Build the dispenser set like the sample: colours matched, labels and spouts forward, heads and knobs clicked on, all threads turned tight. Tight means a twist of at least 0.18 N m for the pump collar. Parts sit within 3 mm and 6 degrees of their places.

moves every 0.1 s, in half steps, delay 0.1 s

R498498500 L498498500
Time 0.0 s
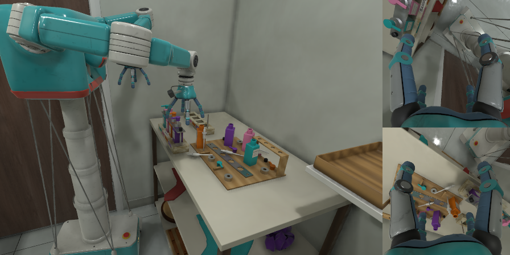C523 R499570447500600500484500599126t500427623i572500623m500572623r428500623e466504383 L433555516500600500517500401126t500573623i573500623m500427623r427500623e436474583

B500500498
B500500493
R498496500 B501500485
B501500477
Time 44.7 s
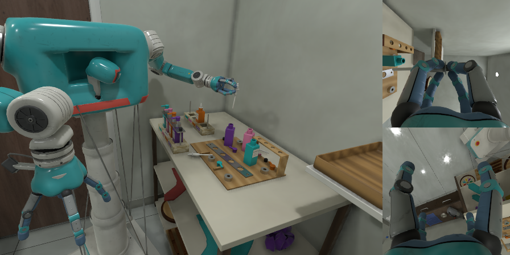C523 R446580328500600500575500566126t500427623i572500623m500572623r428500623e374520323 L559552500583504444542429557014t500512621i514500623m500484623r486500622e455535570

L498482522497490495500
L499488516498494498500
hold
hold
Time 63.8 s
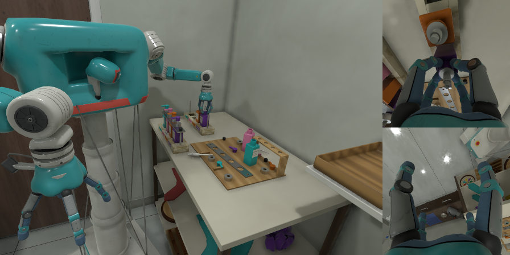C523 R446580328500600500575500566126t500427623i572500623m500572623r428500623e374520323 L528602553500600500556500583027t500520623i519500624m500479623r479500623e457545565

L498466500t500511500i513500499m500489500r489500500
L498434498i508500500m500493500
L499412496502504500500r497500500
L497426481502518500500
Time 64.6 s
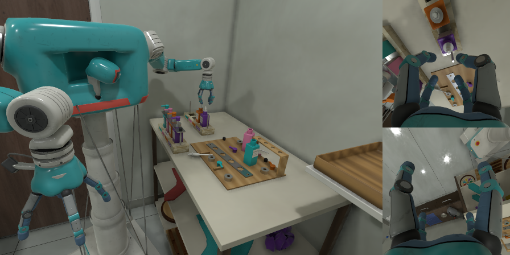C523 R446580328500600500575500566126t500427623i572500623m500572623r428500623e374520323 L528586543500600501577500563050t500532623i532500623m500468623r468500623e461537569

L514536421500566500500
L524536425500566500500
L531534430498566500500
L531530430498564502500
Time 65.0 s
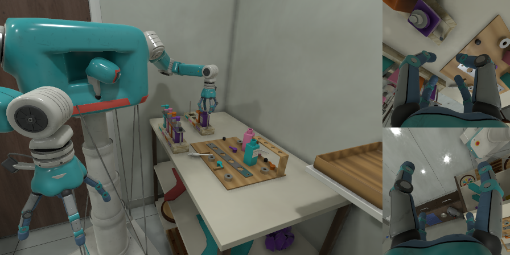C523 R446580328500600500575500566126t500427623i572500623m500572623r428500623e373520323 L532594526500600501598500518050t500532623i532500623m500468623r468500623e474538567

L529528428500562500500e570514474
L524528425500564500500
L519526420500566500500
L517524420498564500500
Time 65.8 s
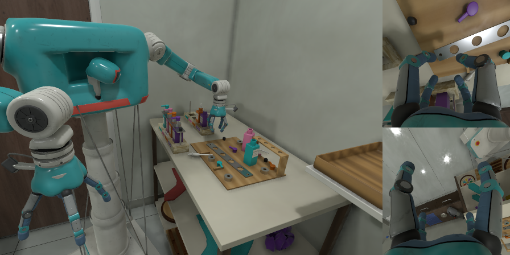C523 R446580328500600500575500566126t500427623i572500623m500572623r428500623e373520323 L540607493499600501569501427050t500532623i532500623m500468623r468500623e502543551

L445520443498566500500
L434520449500566500500
L434518451500564500500
L434518451500564500500
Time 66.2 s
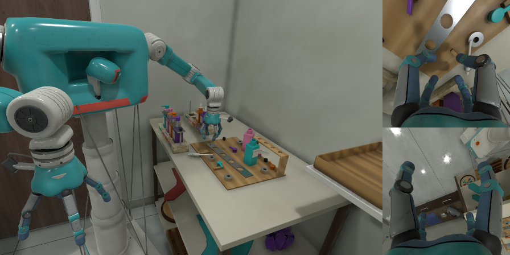C523 R446580328500600500575500566126t500427623i572500623m500572623r428500623e373520323 L528612480500600501524501403050t500532623i532500623m500468623r468500623e506546546

L433518453498562500500
L440524461498554500500
L453530469500542500500e499534473
L473528481500526500500
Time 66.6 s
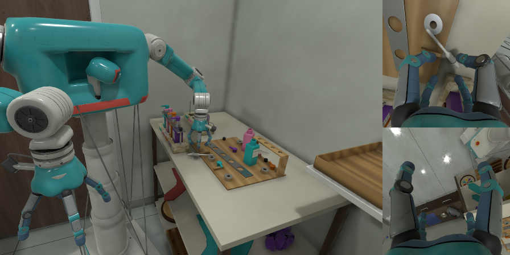C523 R446580328500600500575500566126t500427623i572500623m500572623r428500623e374520323 L514617470500600501480501402050t500532623i532500623m500468623r468500623e508552540

L489522492500510500500
L496510499
L498502502
hold
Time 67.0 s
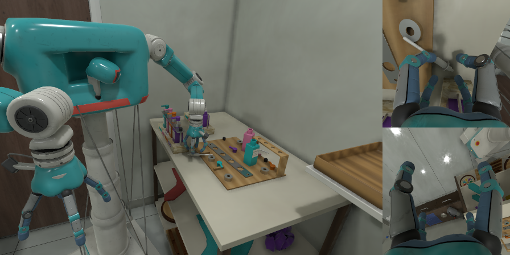C523 R446580328500600500575500566126t500427623i572500623m500572623r428500623e374520323 L512621469501600501472501404050t500532623i532500623m500468623r468500623e507554539

hold
L502498500500504500500t500497500i495500500m500504500r504500500
L504498501500510500500t500489500i489500500m500511500r511500500
L508498501500518500500t500496499i492500498m500507499r507500498
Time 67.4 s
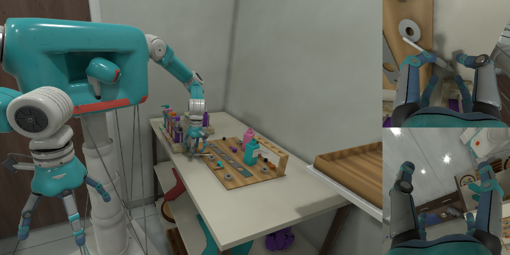C523 R446580328500600500575500566126t500427623i572500623m500572623r428500623e374520323 L512622469501600501469501405044t500529623i529500624m500471623r471500623e508553539

L512500502500526502500t500499500i497500500m500502500r502500500
L514500503500530502500t500496500i496500500m500504500r505500500
L514498501498532500500t500493498i491500497m500509497r509500497
L514500503498534500500t500499500i497500500m500502500r502500500
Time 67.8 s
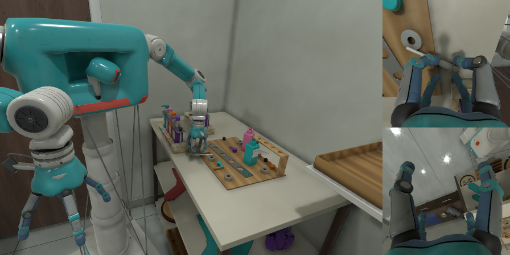C523 R446580328500600500575500566126t500427623i572500623m500572623r428500623e373520323 L515622469500600501449501414032t500523622i522500623m500477623r478500623e512549538

L514500503500534500500t500499500i496500499m500503499r503500499
L516500503500534500500t500493498i490500496m500510496r510500496
L514500501500534500500t500500501i499500500m500500501r500500501
L514500503500532500500t500494498i490500496m500509497r509500497
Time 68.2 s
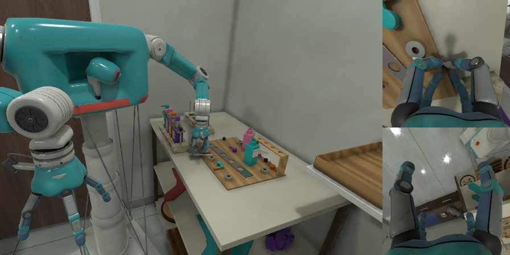C523 R446580328500600500575500566126t500427623i572500623m500572623r428500623e373520323 L519623469500600501428501430020t500518621i514500620m500485620r485500620e515546537

L514500501498532500500t500503502i506500503m500495503r494500503
L512504502500530500500t500501501
L510506502500524500500i508500503r494500503
L506512501500516500500
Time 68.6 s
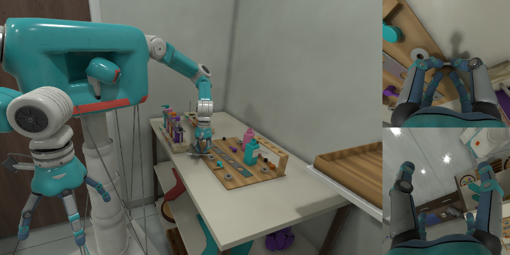C523 R446580328500600500575500566126t500427623i572500623m500572623r428500623e373520323 L522624470500600500415500447026t500520623i519500623m500481623r480500623e517543536

L504516501500508500500
L500512500
L498506500
L500502502
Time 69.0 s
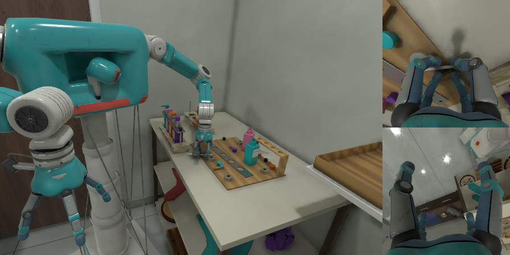C523 R446580328500600500575500566126t500427623i572500623m500572623r428500623e374520323 L522627469500600500413500451027t500520623i521500623m500480623r479500623e517545536

hold
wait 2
Lt500496500i495500500m500504500r505500500
hold
Lt500496500m500505500r505500500
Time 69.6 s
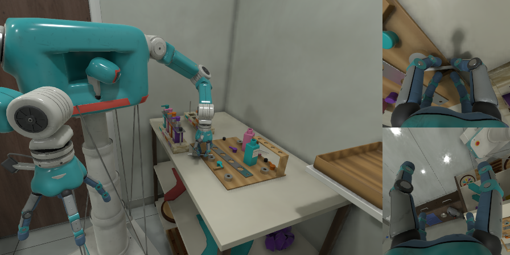C523 R446580328500600500575500566126t500427623i572500623m500572623r428500623e374520323 L522627470500600501413500451022t500518623i518500623m500482623r482500623e517545536

Lt500496500i495500500m500505500r505500500
Lt500496500i495500500m500505500r505500500
Lt500496500i495500500m500505500r505500500
Lt500496500i495500500m500505500r506500500
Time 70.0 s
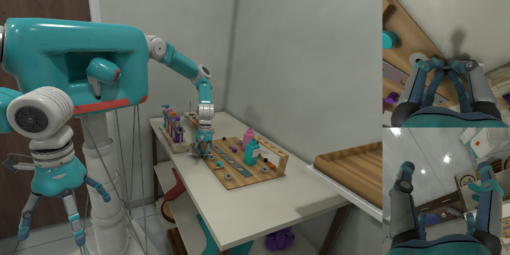C523 R446580328500600500575500566126t500427623i572500623m500572623r428500623e374520323 L522627470500600500413500451013t500513623i513500623m500487623r487500623e517545536

Lt500496500i495500500m500505500r506500500
Lt500496500i495500500m500505500r506500500
Lt500495500i498500499m500501499r506500499
Lt500495500i500500499m500500499r501500499
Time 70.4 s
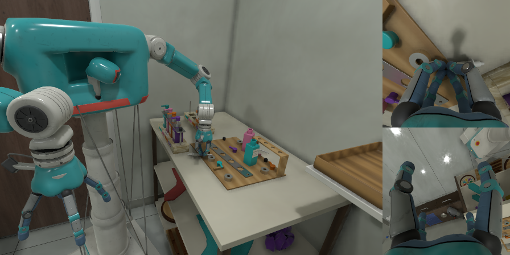C523 R446580328500600500575500566126t500427623i572500623m500572623r428500623e374520323 L522627470500600500413500451005t500509623i510500624m500490624r492500624e517545536

Lt500495500i500500499
L494498497t500499499i496500499m500503499r505500498
L490494490t500496497i491500496m500508497r511500495
L478494478t500493495i486500493m500513494r516500492
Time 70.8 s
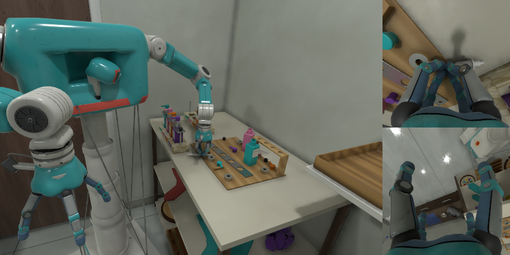C523 R446580328500600500575500566126t500427623i572500623m500572623r428500623e374520323 L521627469500600500413500450003t500507623i509500623m500491623r492500624e517545535

L462496463
L460498460e491538474
L472500473m500512493e489530482
L486502485
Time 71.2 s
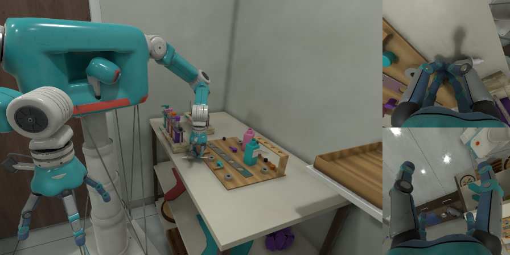C523 R446580328500600500576500566126t500427623i572500623m500572623r428500623e374520323 L514627461500600501413500451001t500506623i509500624m500491623r494500624e516552530

Lt500493496r514500492
hold
L500498502i486500492
Lm500513493
Lm500513492r514500491
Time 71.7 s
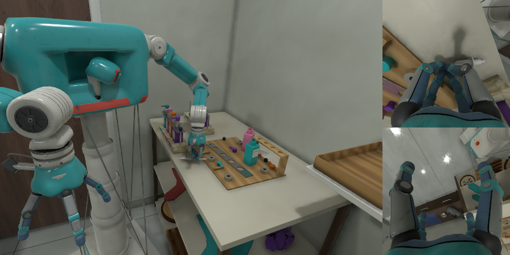C523 R446580328500600500575500566126t500427623i572500623m500572623r428500623e373520323 L514627460500600500413500451001t500506622i510500624m500492623r494500624e515553530

Li485500491r515500491
L500500502
hold
hold
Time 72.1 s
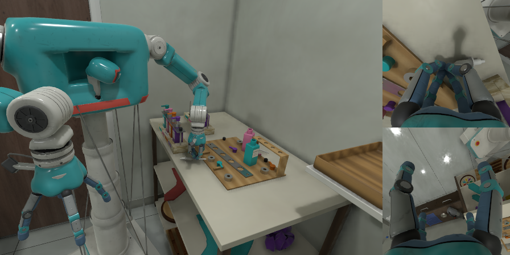C523 R446580328500600500575500566126t500427623i572500623m500572623r428500623e374520323 L514627461500600500413500451000t500506622i507500623m500493622r494500623e515553530

Lt500492495
Li488500493
Lt500501501i501500501m500499501r501500500
Lt500497501i496500501m500503501r503500500
hold
Lt500506500i505500500m500495500r494500499
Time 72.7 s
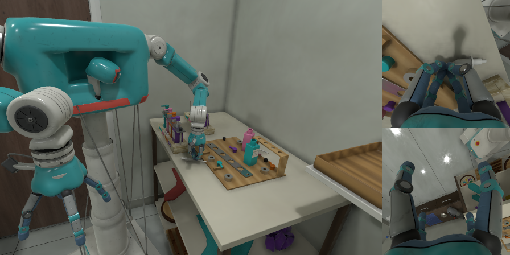C523 R446580328500600500575500566126t500427623i572500623m500572623r428500623e374520323 L514627461500600500413500451001t500507624i508500625m500492624r492500625e515553530

Lt500515499i513500498m500486499r486500498
Lt500517499i515500498m500484499r484500498
Lt500512499
Lm500493500
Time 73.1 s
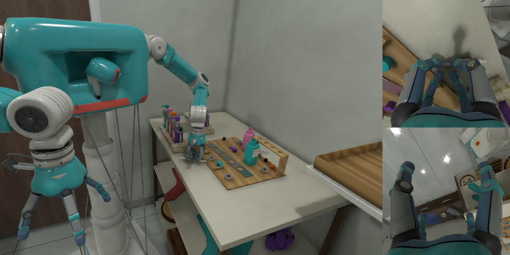C523 R446580328500600500575500566126t500427623i572500623m500572623r428500623e373520323 L514627461500600500413500451029t500522623i520500623m500479623r479500623e515553530

Lr497500500
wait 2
L500496502
L500490502
L498484502
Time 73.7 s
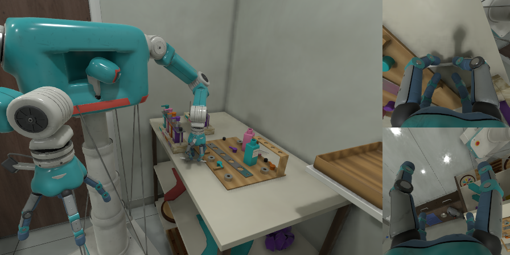C523 R446580328500600500575500566126t500427623i572500623m500572623r428500623e373520323 L514627461500600500413500451033t500523623i523500623m500477623r476500623e516552530

L492476501498500498500
L483472503499500494500
L470480511498500489500
L457490514496500487500
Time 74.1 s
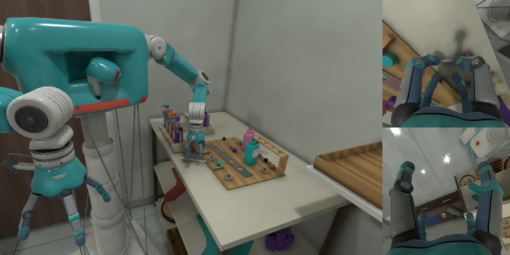C523 R446580328500600500575500566126t500427623i572500623m500572623r428500623e373520323 L511622461503600500413503451033t500523623i523500623m500477623r477500623e515551532

L450498515495500483500
L451502513495500483500
L464502510496500489500
L479500506499500494500
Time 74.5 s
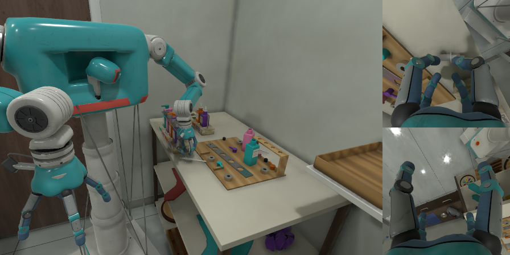C523 R446580328500600500575500566126t500427623i572500623m500572623r428500623e374520323 L501622464514599496414511451033t500523623i523500623m500477623r477500623e509555535

L491498503
hold
hold
L500502498500498500500t500502500i502500500m500498500r498500500
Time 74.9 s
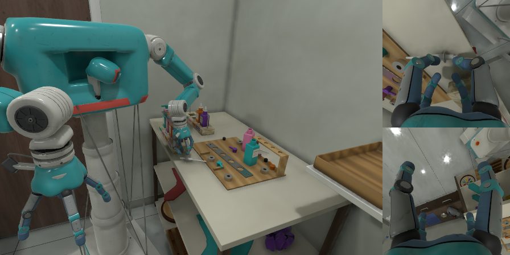C523 R446580328500600500575500566126t500427623i572500623m500572623r428500623e374520323 L500622464516599496414512451033t500523623i523500623m500477623r477500623e509556535

L501508496500496502500t500505500i505500500m500495500r495500500
L501516492500496502500
L504522491500496502500
L503524494
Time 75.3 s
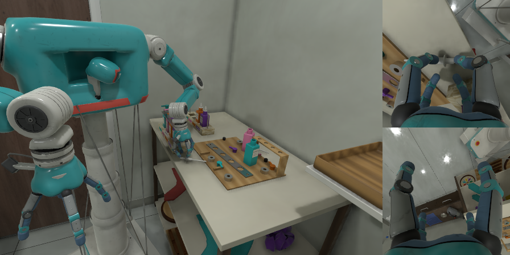C523 R446580328500600500575500566126t500427623i572500623m500572623r428500623e373520323 L500626463515599496415511448042t500528623i528500623m500472623r472500623e508558533

L504524499500498500500
L502518500
L500508500
L500502500
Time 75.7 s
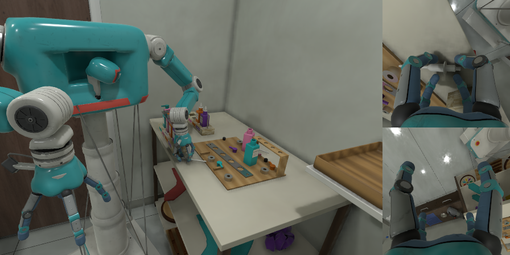C523 R446580328500600500575500566126t500427623i572500623m500572623r428500623e373520323 L501630462515599497416511447043t500528623i528500623m500472623r472500623e507559533

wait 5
L500496500
hold
hold
hold
L500498500501496508500t500496500i495500500m500505500r505500500
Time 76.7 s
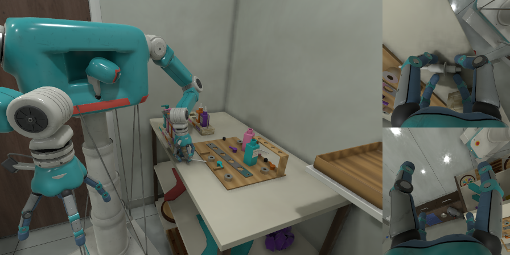C523 R446580328500600500575500566126t500427623i572500623m500572623r428500623e373520323 L501630462515599497416511447043t500528623i528500623m500472623r472500623e507559533

L500498500503492517500
L500498500504490521500t500496500i495500500m500505500r505500500
L500498502505490519500t500496500i495500500m500505500r505500500
L500496502502494511500t500496500i495500500m500505500r505500500
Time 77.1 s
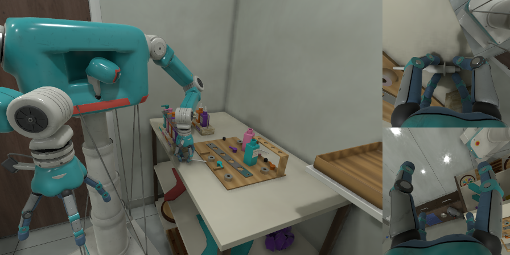C523 R446580328500600500575500566126t500427623i572500623m500572623r428500623e373520323 L501630462502600500419501442034t500524623i523500623m500477623r477500623e509558532

Lt500496500i495500500m500505500r505500500
L500488502t500496500i495500500m500505500r505500500
L500476500500500502500t500496500i495500500m500505500r505500500
L499462496497500508500t500496500i495500500m500505500r505500500
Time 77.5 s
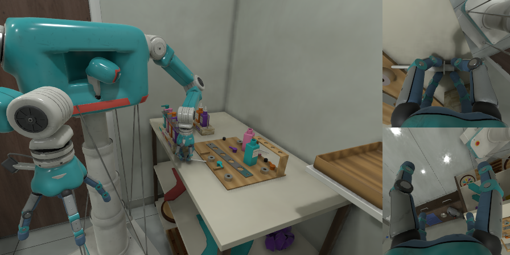C523 R446580328500600500575500566126t500427623i572500623m500572623r428500623e373520323 L501628462500600500419500441023t500519623i518500623m500482623r482500623e510557532

L496450487491500515500t500496500i494500500m500506500r505500500
L496452475482500529500t500496500i494500500m500506500r506500500e512478510
L495460462475500546500t500496501i494500500m500506500r506500500e509482508
L494466456472500554500t500496500i494500499m500506499r506500499e506490503
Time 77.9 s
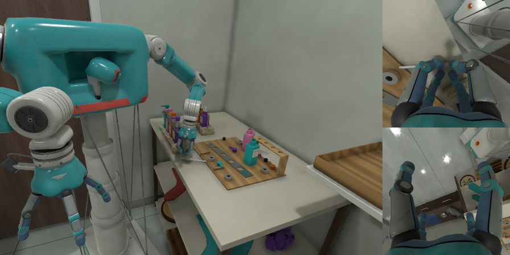C523 R446580328500600500575500566126t500427623i572500623m500572623r428500623e374520323 L499619457478597488422475442013t500514623i512500624m500488624r488500624e513552534

L494468452469498557500t500495500i494500499m500506499r506500499
L495470450467496559500t500494500i494500500m500506500r506500500
L495466450467496559500t500495500i495500500m500505500r505500500
L502452454471490558500t500495500i495500500m500506500r505500500
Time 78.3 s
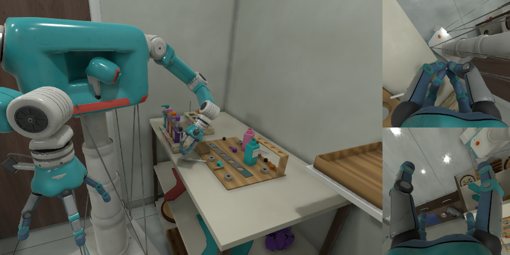C523 R446580328500600500575500566126t500427623i572500623m500572623r428500623e373520323 L498612445441573466445433451004t500509624i508500624m500492625r492500624e512555531

L512436457475480557500t500494499r505500499
L523416462484468554500t500495498i492500496m500509496r508500496
L532402469491458551500t500494497i490500495m500510495r510500495
L538394472495454550500t500494497e481506517
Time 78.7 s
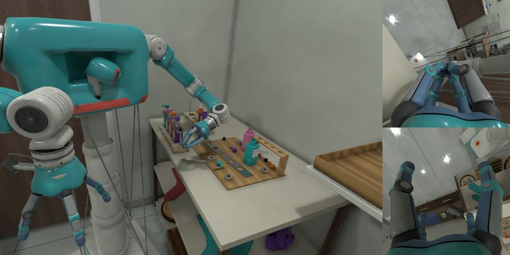C523 R446580328500600500575500566126t500427623i572500623m500572623r428500623e373520323 L503594435429540442488412454001t500508624i507500625m500493625r493500625e510558530

L538392472495454550500t500494497m500510495
L538394472495454548500
L539402477496452544500
L542420491494448531500m500509495
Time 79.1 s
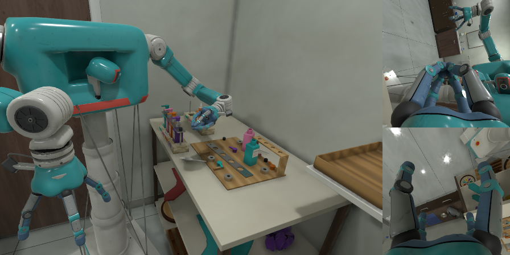C523 R446580328500600500575500566126t500427623i572500623m500572623r428500623e374520323 L513571428445515418536415461001t500507624i507500625m500493625r493500625e506559535

L546440506495444517500i491500495
L551456520499438508500
L558468527500434500500
L560472529501434496500i492500495r508500495
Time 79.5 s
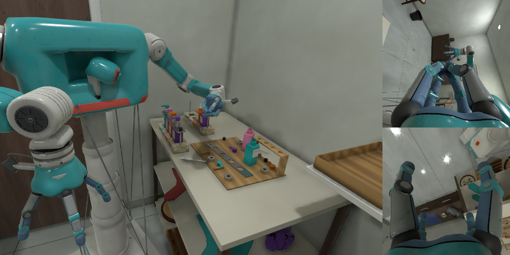C523 R446580328500600500575500566126t500427623i572500623m500572623r428500623e374520323 L526561432487510401554418485001t500507624i506500625m500493625r493500625e497554547

L556472527499434496500
L551472521498440498500
L547472519496446497500m500508495e565380522
L551474521496444497500r508500496e555412502
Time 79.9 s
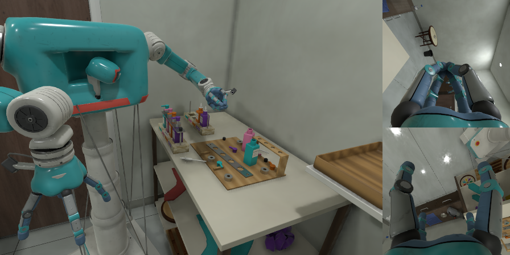C523 R446580328500600500575500566126t500427623i572500623m500572623r428500623e374520323 L538555437532509406553416510001t500507624i507500624m500493625r493500624e503534556

L557480531498436498500t500495497i492500496e537456488
L561486544498434498500e517498487
L562502560494434499500e489540494
L563518577488434500500i493500496e468568496
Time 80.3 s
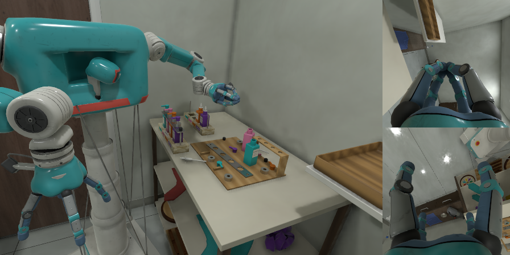C523 R446580328500600500575500566126t500427623i572500623m500572623r428500623e373520323 L552553447572507431541416535001t500507624i507500624m500493624r493500624e507532554

L563528589486434499500
L560532592484436499500m500508496r507500496
L560532592484438499500
L560534592484438501500
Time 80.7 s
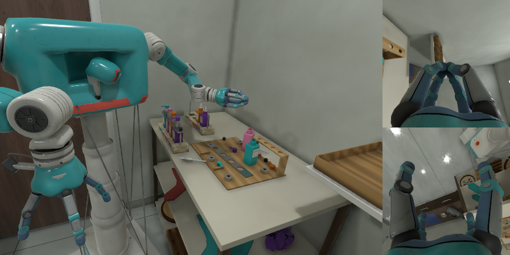C523 R446580328500600500575500566126t500427623i572500623m500572623r428500623e374520323 L566560468596500472517421558001t500507624i507500624m500493624r493500624e497548552

L560534592484438501500m500507496e480558466
L556536585486444499500
L545538567490454500500
L530538546492468501500
